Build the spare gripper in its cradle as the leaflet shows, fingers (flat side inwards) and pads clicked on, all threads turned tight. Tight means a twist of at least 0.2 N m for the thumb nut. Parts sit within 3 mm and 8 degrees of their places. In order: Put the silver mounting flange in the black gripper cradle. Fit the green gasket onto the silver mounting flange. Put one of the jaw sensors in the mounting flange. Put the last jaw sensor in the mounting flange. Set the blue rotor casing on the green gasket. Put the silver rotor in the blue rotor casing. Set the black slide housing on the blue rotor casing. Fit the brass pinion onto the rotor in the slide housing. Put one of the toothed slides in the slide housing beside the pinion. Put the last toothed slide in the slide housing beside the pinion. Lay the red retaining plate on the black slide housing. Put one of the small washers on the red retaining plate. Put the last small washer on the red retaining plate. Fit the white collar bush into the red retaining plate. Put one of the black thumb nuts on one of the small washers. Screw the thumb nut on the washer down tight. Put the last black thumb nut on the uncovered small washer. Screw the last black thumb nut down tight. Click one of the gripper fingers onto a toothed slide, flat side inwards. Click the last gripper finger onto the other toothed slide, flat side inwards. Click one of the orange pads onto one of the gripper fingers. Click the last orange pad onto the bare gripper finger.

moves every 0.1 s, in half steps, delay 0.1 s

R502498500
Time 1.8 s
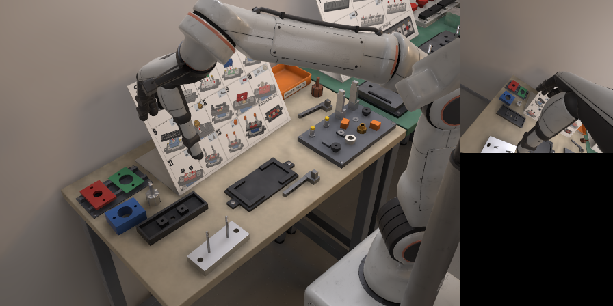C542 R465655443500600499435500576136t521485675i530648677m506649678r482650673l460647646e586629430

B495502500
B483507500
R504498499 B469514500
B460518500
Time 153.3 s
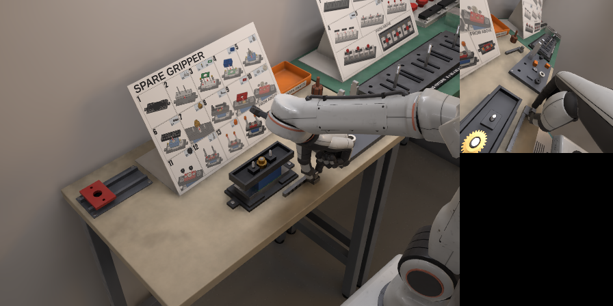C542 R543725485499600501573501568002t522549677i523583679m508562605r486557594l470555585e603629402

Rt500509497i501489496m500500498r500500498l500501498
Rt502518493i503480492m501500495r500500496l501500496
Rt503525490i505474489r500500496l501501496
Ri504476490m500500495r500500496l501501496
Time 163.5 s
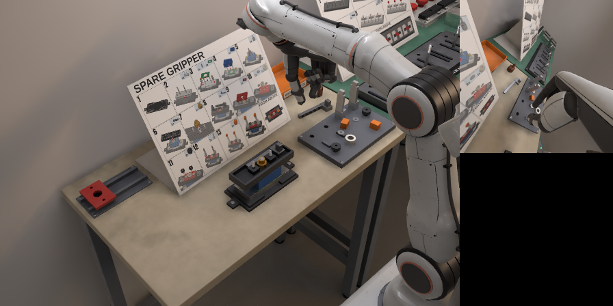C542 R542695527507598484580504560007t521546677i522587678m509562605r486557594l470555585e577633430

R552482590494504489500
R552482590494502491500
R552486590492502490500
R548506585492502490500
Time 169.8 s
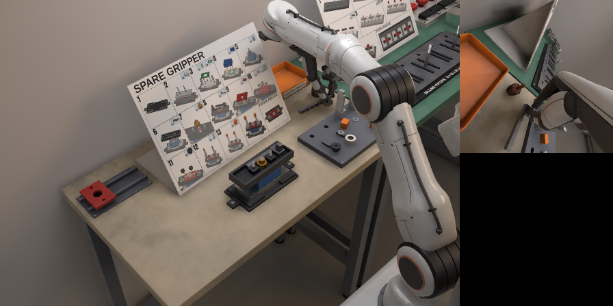C542 R560719560519595473582500557000t521553676i523580678m509564590r486560580l469559573e568651462

R502462498
R500474500
R500488498
hold
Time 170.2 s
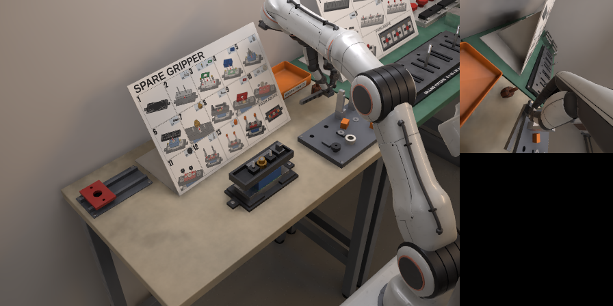C542 R560711560519595473582500557000t521553676i523580678m509564589r486561579l469559573e568651461

hold
hold
R500482498
R500466498
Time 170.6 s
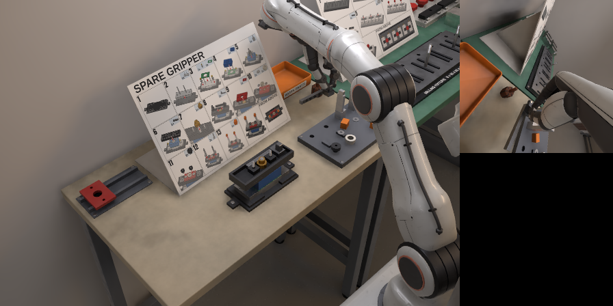C542 R560711560519594473582500557000t521553676i523580678m509564589r486561579l469559573e568651462

R500446498500498500500
R499436494498496500500
R489436482500484500500
R480450469500472500500
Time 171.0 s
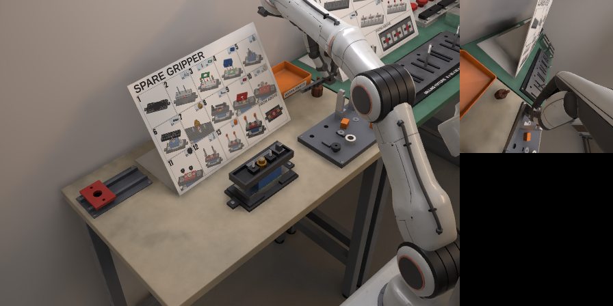C542 R560699560520594474581500559000t521553676i523580678m509564589r486561579l469559573e568651461

R475470460500464498500
R473488460500462498500
R471496460500462498500
R473494460500464500500
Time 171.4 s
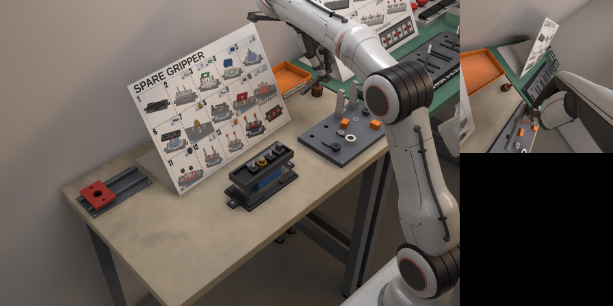C542 R555694552528594480562499579000t521553676i523580678m509564589r486561579l469559573e571641449

R474494458500462500500
R476494458500462500500
R475496460500464500500
R475496460500464500500
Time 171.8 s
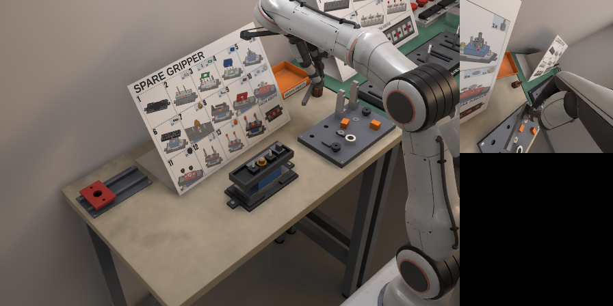C542 R550694545534593487540498592000t521553676i523580678m509564589r486561579l469559573e576634435

R476494458500462500500
R476494458502462500500
R478494459500464500500
R478494459500464502500
